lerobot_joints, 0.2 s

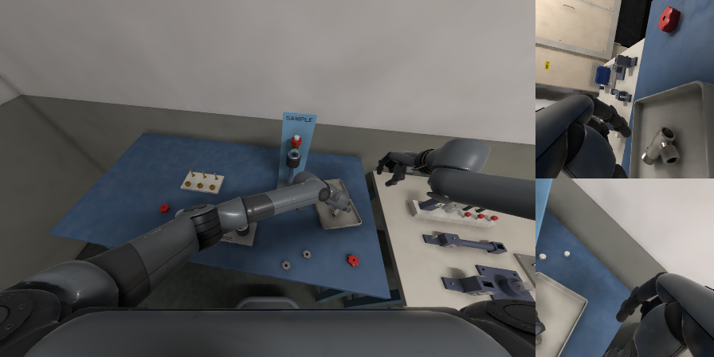R joints 29 111 -58 127 51 -27 61, 502 -400 224, 0 0 -100, 100 1 0, 20, tips 17 21 123, 26 71 125, 6 44 75, -13 40 67. L joints 48 -2 -66 64 73 -34 -83, 497 -289 63, 45 -41 -79, 56 82 -11, 35, tips 17 -11 124, 27 -81 125, 6 -44 75, -13 -40 67. Torso joints 798. Base. Head 0 52. Camera 125 -1 696, 62 0 -79, 0 -100 0
{"right_j1.pos": 28.6, "right_j2.pos": 111.0, "right_j3.pos": -58.1, "right_j4.pos": 127.1, "right_j5.pos": 50.6, "right_j6.pos": -27.5, "right_j7.pos": 60.7, "right_grip.pos": 20, "right_thumb_x.pos": 16.9, "right_thumb_y.pos": 21.3, "right_thumb_z.pos": 123.4, "right_index_x.pos": 25.7, "right_index_y.pos": 71.1, "right_index_z.pos": 124.9, "right_middle_x.pos": 5.6, "right_middle_y.pos": 43.6, "right_middle_z.pos": 75.0, "right_ring_x.pos": -13.1, "right_ring_y.pos": 40.0, "right_ring_z.pos": 66.5, "left_j1.pos": 48.5, "left_j2.pos": -1.7, "left_j3.pos": -65.8, "left_j4.pos": 63.9, "left_j5.pos": 73.3, "left_j6.pos": -33.7, "left_j7.pos": -83.4, "left_grip.pos": 36, "left_thumb_x.pos": 16.9, "left_thumb_y.pos": -11.3, "left_thumb_z.pos": 123.5, "left_index_x.pos": 26.7, "left_index_y.pos": -81.2, "left_index_z.pos": 125.3, "left_middle_x.pos": 5.6, "left_middle_y.pos": -43.6, "left_middle_z.pos": 74.8, "left_ring_x.pos": -13.1, "left_ring_y.pos": -40.0, "left_ring_z.pos": 66.6, "t1.pos": 797.7, "forward.pos": 0.0, "left.pos": 0.0, "turn_left.pos": 0.0, "pan.pos": 0.0, "tilt.pos": 51.9}

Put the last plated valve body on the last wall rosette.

{"right_j1.pos": 28.5, "right_j2.pos": 111.0, "right_j3.pos": -58.1, "right_j4.pos": 127.1, "right_j5.pos": 50.5, "right_j6.pos": -27.4, "right_j7.pos": 60.7, "right_grip.pos": 21, "right_thumb_x.pos": 17.1, "right_thumb_y.pos": 21.6, "right_thumb_z.pos": 123.4, "right_index_x.pos": 25.9, "right_index_y.pos": 71.0, "right_index_z.pos": 124.8, "right_middle_x.pos": 5.6, "right_middle_y.pos": 43.7, "right_middle_z.pos": 75.1, "right_ring_x.pos": -13.2, "right_ring_y.pos": 40.2, "right_ring_z.pos": 66.3, "left_j1.pos": 47.5, "left_j2.pos": -0.3, "left_j3.pos": -68.8, "left_j4.pos": 65.3, "left_j5.pos": 73.5, "left_j6.pos": -31.1, "left_j7.pos": -82.5, "left_grip.pos": 36, "left_thumb_x.pos": 16.9, "left_thumb_y.pos": -11.6, "left_thumb_z.pos": 123.5, "left_index_x.pos": 26.8, "left_index_y.pos": -81.2, "left_index_z.pos": 125.3, "left_middle_x.pos": 5.6, "left_middle_y.pos": -43.4, "left_middle_z.pos": 74.6, "left_ring_x.pos": -13.3, "left_ring_y.pos": -40.7, "left_ring_z.pos": 66.3, "t1.pos": 798.1, "forward.pos": 0.0, "left.pos": 0.0, "turn_left.pos": 0.0, "pan.pos": 0.0, "tilt.pos": 51.9}
